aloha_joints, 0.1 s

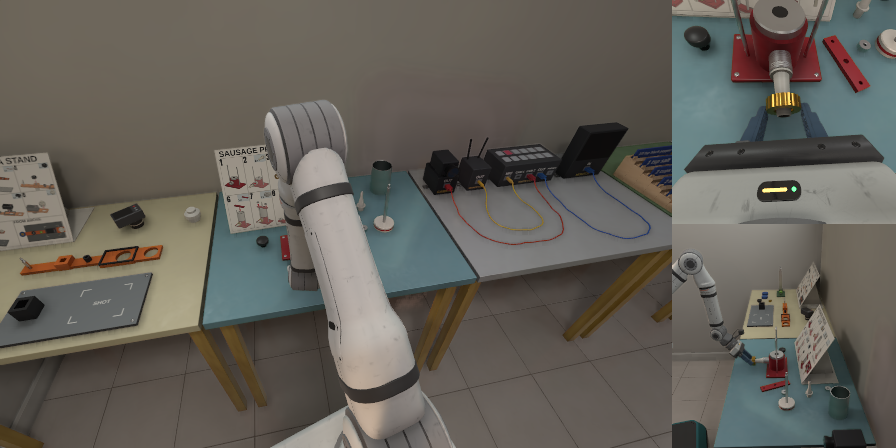R joints 3 43 132 24 -41 -17, 576 -89 53, 65 -30 -70, -26 -95 17, 48. Torso joints 537. Base. Camera -1 114 775, 66 -32 -67, -44 -90 0
[0.059, 0.750, 2.298, 0.415, -0.709, -0.290, 0.43, 0.537, 0.000, 0.000, 0.000]

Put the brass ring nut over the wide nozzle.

[0.062, 0.756, 2.271, 0.421, -0.691, -0.302, 0.35, 0.537, 0.000, 0.000, 0.000]
